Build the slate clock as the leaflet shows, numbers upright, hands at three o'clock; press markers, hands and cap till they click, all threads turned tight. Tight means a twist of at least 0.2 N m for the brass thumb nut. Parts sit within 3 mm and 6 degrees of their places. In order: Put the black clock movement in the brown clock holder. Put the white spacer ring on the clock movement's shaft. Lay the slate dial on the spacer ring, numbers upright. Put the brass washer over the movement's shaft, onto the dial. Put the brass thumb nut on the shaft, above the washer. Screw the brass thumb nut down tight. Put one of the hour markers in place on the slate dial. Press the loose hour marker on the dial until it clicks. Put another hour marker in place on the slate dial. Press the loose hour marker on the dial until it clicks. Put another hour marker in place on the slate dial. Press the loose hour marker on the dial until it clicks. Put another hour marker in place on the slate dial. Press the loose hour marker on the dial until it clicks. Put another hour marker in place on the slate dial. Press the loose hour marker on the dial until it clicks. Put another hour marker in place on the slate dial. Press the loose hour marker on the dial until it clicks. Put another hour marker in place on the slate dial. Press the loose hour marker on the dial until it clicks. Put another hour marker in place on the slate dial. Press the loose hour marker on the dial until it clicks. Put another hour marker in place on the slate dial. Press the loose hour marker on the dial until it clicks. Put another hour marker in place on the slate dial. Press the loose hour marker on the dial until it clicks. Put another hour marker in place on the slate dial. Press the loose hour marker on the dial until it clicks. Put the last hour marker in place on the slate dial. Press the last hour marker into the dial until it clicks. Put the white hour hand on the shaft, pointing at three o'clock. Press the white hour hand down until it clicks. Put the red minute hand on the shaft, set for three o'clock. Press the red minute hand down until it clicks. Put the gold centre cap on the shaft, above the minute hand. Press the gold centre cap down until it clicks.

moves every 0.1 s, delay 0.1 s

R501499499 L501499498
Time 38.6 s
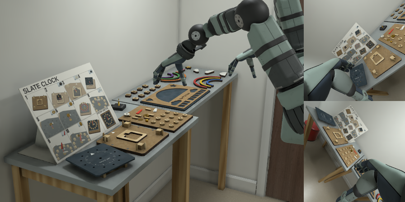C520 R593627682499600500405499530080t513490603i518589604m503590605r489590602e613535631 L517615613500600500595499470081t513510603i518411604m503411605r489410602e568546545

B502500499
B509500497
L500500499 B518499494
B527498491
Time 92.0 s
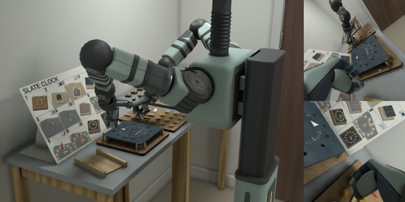C520 R486681692500600500405500532000t518537567i515539604m505537562r492534555e552587717 L465660619500600500494500400021t512477604i517444605m503444605r489444602e463572536

R502486502
R503484506i500501500
R505486511i500499500e516497504
R506490514e518500505
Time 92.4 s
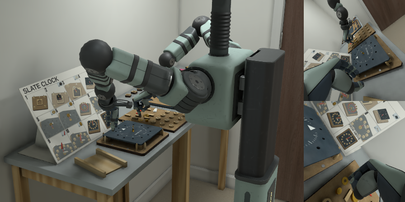C520 R487675694500600500405500532000t518537567i515540604m505537562r492534555e555584717 L465660619500600500494500400021t512477604i517444605m503444605r489444602e463572536

R506492514i500501500e516500504
R504495509
hold
Ri500499500
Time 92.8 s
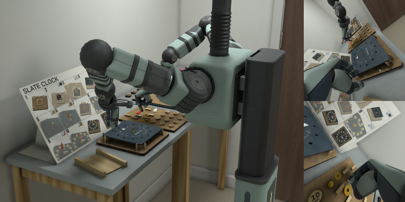C520 R488672699500600500405500532000t518537567i515540604m505537562r492534555e562584719 L466660619500600500494500400021t512477604i517444605m503444605r489444602e463572536

hold
R500500499i500499500
R498502496i500501500
R497504492
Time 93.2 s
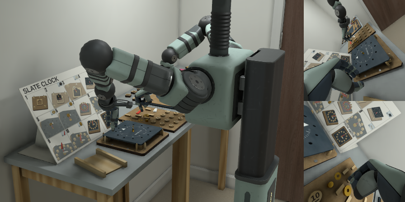C520 R488673699500600500405500532000t518537567i515539604m505537562r492534555e562584719 L465660619500600500494500400021t512477604i517444605m503444605r489444602e463572536

R498503493
hold
Ri500501501
hold
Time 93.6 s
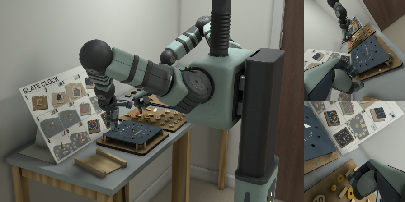C520 R487674697500600500405500532000t518537567i515538604m505537562r492534555e559584718 L465660619500600500494500400021t512477604i517444605m503444605r489444602e463572536

hold
hold
hold
R500500501
hold
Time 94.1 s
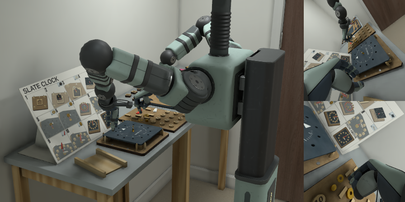C520 R487674697500600500405500532000t518537567i515540604m505537562r492534555e559584718 L465660619500600500494500400021t512477604i517444605m503444605r489444602e463572536

hold
hold
R500509493
R499517488500500499500
R499516491
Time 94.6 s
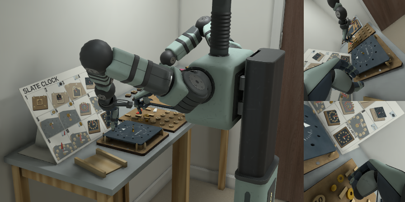C520 R487676696500600500405500532000t518537567i515540604m505537562r492534555e558585718 L466660619500600500494500400021t512477604i517444605m503444605r489444602e463572536

R500510496
R502507499
R502505499
R503504496i500499500
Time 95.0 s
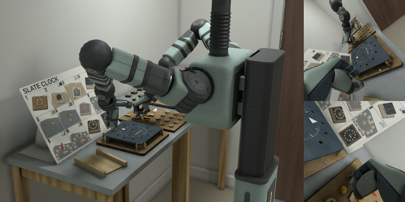C520 R486681694501600500405501532000t518537567i515539604m505537562r492534555e554587718 L465660619500600500494500400021t512477604i517444605m503444605r489444602e463572536

R504504494
R505504492i499500500
R505504492i499502501
R505504494
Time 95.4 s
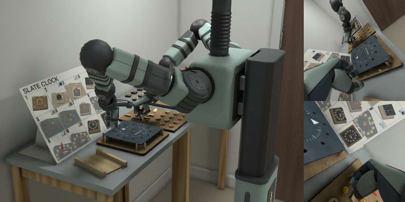C520 R487681692500600500405500532000t518537567i515539604m505537562r492534555e553587717 L465660619500600500494500400021t512477604i517444605m503444605r489444602e463572536

R504503496i499502501
R503500497i499502501
R502496498
R502490500
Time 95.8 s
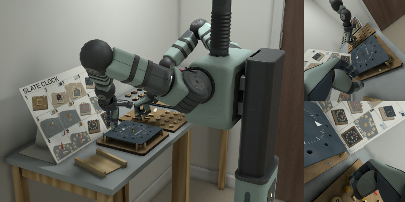C520 R488681691500600500405500532000t518537567i514541605m505537562r492534555e553587717 L466660619500600500494500400021t512477604i517444605m503444605r489444602e463572536

R502485502i500499500
R504485506
R505487511
R505490514e519501506
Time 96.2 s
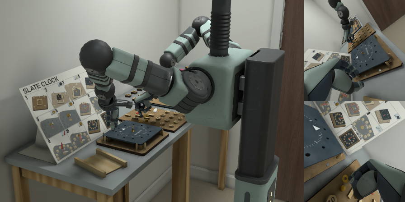C520 R488676692501600500405501532000t518537567i514540605m505537562r492534555e556583717 L465660619500600500494500400021t512477604i517444605m503444605r489444602e463572536

R505493514e518504506
R504496509e511501503
R502498503
hold
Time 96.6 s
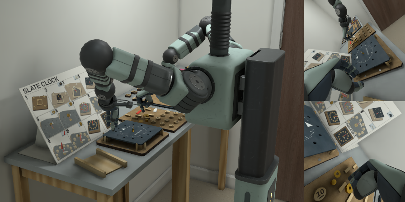C520 R490673698501600500405501532000t518537567i514540605m505537562r492534555e563584719 L466660619500600500494500400021t512477604i517444605m503444605r489444602e463572536

hold
hold
hold
Rt499500507i499507502
Rt498493525i498523504
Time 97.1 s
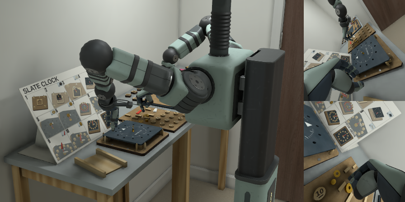C520 R490673698501600500405501532000t518537568i514540605m505537562r492534555e563584719 L465660619500600500494500400021t512477604i517444605m503444605r489444602e463572536

Rt496472536i498539502
Rt495457528i499540497
Rt497461513i500528496
Rt499475500
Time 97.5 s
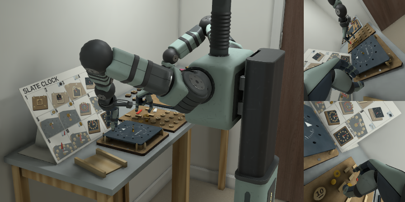C520 R490673698501600500405501532039t513506605i512579607m505537562r492534555e563584719 L465660619500600500494500400021t512477604i517444605m503444605r489444602e463572536

Rt500489498
hold
hold
R498499493500502500500t500501500i500494501
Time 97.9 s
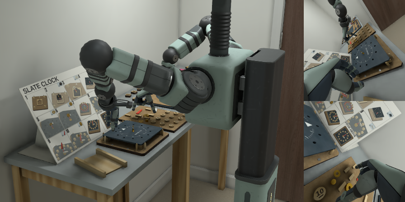C520 R490673698501600500405501532060t513490603i512589604m505537562r492534555e563584719 L465660619500600500494500400021t512477604i517444605m503444605r489444602e463572536

R496500487500506500500t500505501i500490498
R496500488501511500500t500508501i500488494
R498500494501515500500t500509497i500489489
R500500497501517500500t499511491i500491489
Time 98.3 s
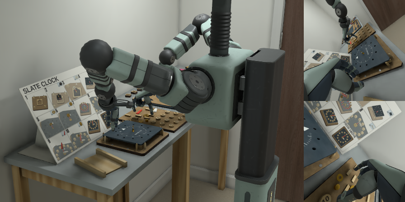C520 R488673694501600500410501543048t513496604i513576600m505537562r492534555e555581716 L465660619500600500494500400021t512477604i517444605m503444605r489444602e463572536

R501500497500518501500t500510488i501491493
R500500497500518501500t500510489i501491497
R500500498501518500500t500510494i501491500
R500500498501518500500t501511497i501495500
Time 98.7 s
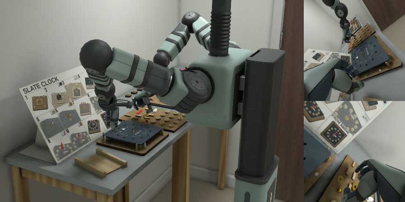C520 R488673693500600500424500565028t513509592i513564591m505537562r492534555e543578710 L466660619500600500494500400021t512477604i517444605m503444605r489444602e463572536

R499500498501518500500t500504500
R500500497500519500500t500502499i501496499m500500499r500500499
R500501497500519500500t500499500i500499500m500499500r500501500
R500501498501518501500t501502499m500499500r500500501e479496478
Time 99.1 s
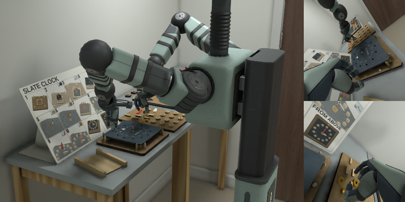C520 R488674692500600500445500584019t513516591i515559591m505537562r492534555e532577701 L465660619500600500494500400021t512477604i517444605m503444605r489444602e463572536

R501501499501518501500t501504500m500500501r500500501e480494475
R501501499500518500500t500502499i500498499m500501500r500500499e483494475
R500502499500518500500t500501500i499500500r500500499e484496476
R500502499500517500500t500501500e486498478
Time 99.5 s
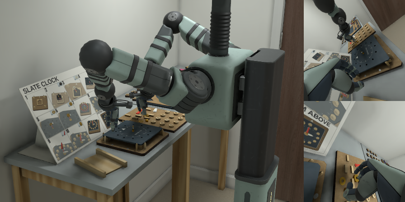C520 R488675691500600500470500595016t514519590i514558591m505537563r492534555e523575691 L465660619500600500494500400021t512477604i517444605m503444605r489444602e463572536

R501502499500517500500i500501500r500500501e487500479
R501503499500515500500e489501482
R501505500501511500500
R502504500500506500500
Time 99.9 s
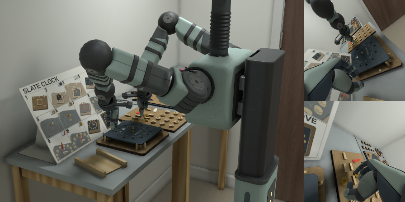C520 R487676691500600500493500600016t514520590i514559591m505537562r492534556e518574682 L465660619500600500494500400021t512477604i517444605m503444605r489444602e463572536

R502501500500502500500
hold
hold
R501508500
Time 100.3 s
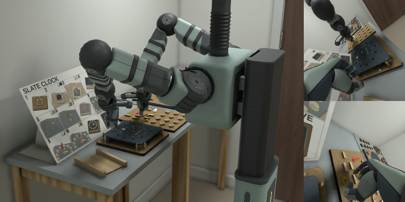C520 R488677691500600501497499600016t514520590i514559591m505537562r492534556e517575680 L465660619500600500494500400021t512477604i517444605m503444605r489444602e463572536

R500517499499500501500
R501517499
R501512500
R501507500
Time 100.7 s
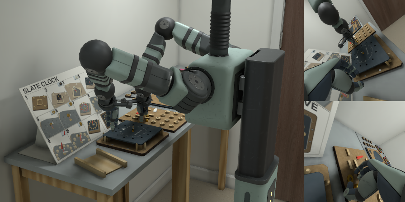C520 R487683691500600500497500600016t514520590i514559591m505537562r492534556e515579681 L465660619500600500494500400021t512477604i517444605m503444605r489444602e463572536

R501504500
R502502500
hold
Ri500500501
